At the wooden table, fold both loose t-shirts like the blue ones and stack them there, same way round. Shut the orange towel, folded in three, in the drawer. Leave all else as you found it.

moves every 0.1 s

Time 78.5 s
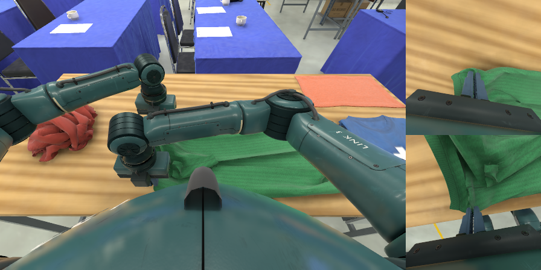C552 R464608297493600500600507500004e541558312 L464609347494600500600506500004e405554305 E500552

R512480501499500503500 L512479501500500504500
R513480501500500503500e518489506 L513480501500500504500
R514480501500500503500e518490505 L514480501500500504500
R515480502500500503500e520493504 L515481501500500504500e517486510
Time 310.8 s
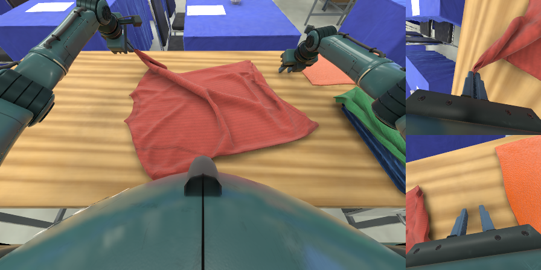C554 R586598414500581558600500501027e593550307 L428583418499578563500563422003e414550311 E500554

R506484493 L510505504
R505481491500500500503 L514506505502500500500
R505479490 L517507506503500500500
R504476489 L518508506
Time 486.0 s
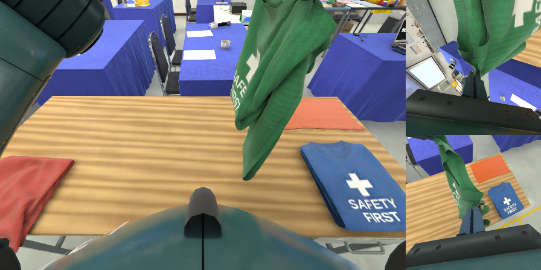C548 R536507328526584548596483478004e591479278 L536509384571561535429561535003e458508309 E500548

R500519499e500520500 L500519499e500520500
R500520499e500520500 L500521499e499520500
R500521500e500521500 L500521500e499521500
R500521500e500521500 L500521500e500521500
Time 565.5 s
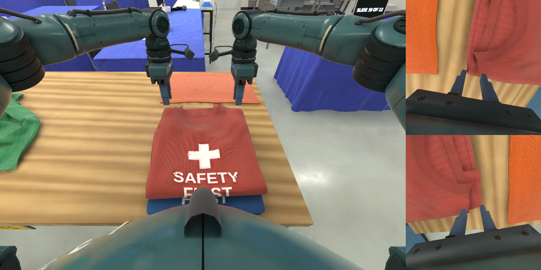C548 R527583369500599488500512599031e570523314 L469584368500599488501488401033e425523313 E500548

R500474499510499500503 L499474499510501501500
R500469498511500500500e517476490 L499469497511500501500
R501474497509500500500e515479490 L499474497510500500500
R504477497507500500500e515483490 L496477497507500500500
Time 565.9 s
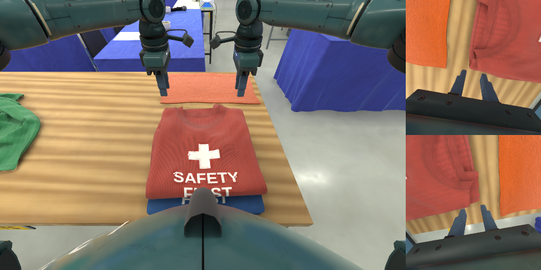C548 R527573369500600501500499600034e577515310 L469574368500600501500501400033e419515309 E500548

R507478495505500501500e515487491 L494477495505500500500
R510479492504499500500e517487489 L490478492504500500500
R514480489504500500500 L486479490504500500503
R518481487504500500500 L482480488504500500500e478487484
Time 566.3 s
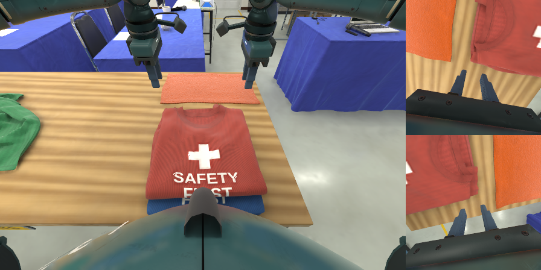C548 R532562365500599511499489599034e585509305 L465564364500599510500510401035e412510305 E500548

R522483486504500500503 L479481486504500500500
R525484484504500500500 L476483484504500500500
R528486482504500500500 L472485482504500500500
R530488480504500500500 L470487480504500500500
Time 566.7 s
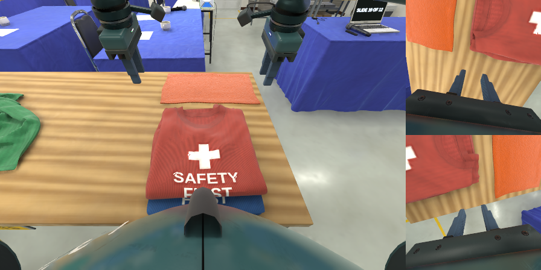C548 R543555358500598517499483598037e598506297 L454556357500599517500517401036e399506296 E500548

R530491480503500500500e529498475 L471489481504500500500
R519495488 L482494488
R506499496500500500500 L494498496
hold
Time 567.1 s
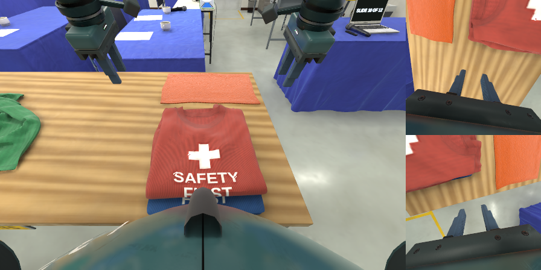C548 R551552352500598521499479598037e607506290 L446552352500598521500521402036e391507289 E500548

hold
L500500500
hold
B500501500
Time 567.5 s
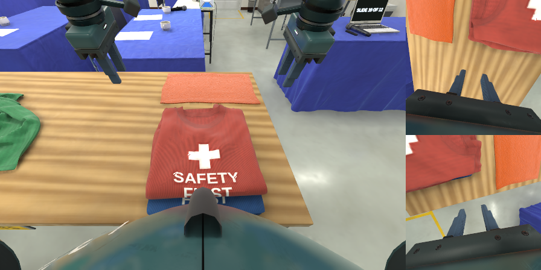C548 R551553352500598520499480598037e606506290 L446552352500598521500521402036e391507289 E500548

B500504500
B499508500
B499512500
B499516500
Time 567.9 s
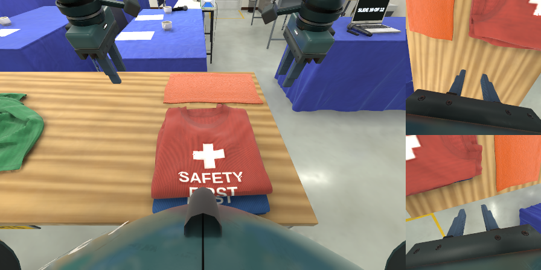C548 R551553352500598520499480598037e606506290 L446552352500598520500520402036e391507289 E500548

B498520500
B498523500
B498526500
B498529500
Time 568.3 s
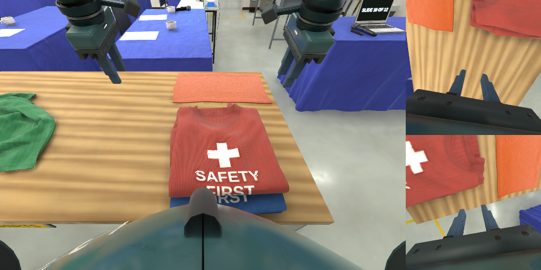C548 R551553352500598520499480598037e608506290 L446552352500598520500520402036e393507289 E500548

B497532500
B497534500
B497535500
B497536500
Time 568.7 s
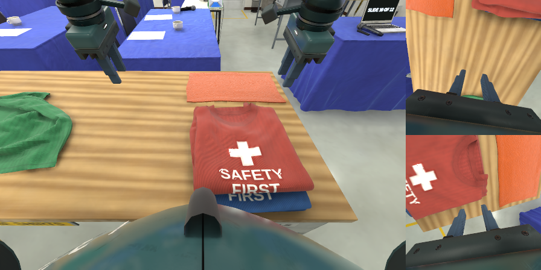C548 R551553352500598520499480598037e606506290 L446552352500598520500520402036e391507289 E500548

B497537500
B497538500
B497538500
B497537500
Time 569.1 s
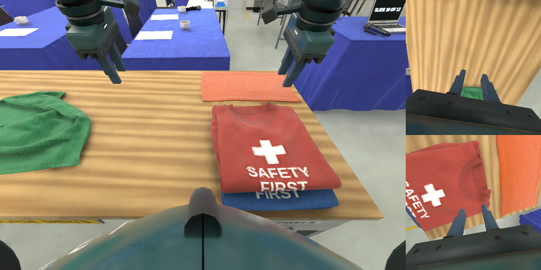C548 R551553352500598520499480598037e608506290 L446552352500598520500520402036e393507289 E500548

B497536500
B497534500
B497532500
B497530500
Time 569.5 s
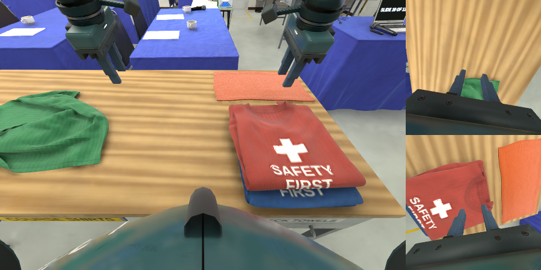C548 R551553352500598520499480598037e608506290 L446552352500598520500520402036e393507289 E500548

B498528500
B498525500
B498521500
B499518500
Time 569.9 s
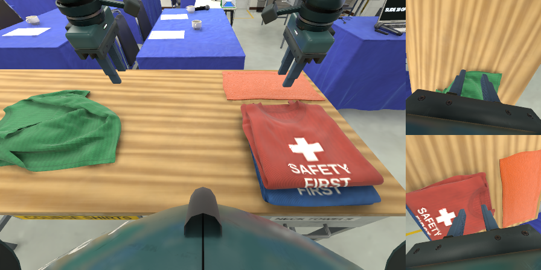C548 R551552352500598520499480598037e607506290 L446552352500598520500520402036e392507289 E500548

B499514500
B499510500
B499505500
hold
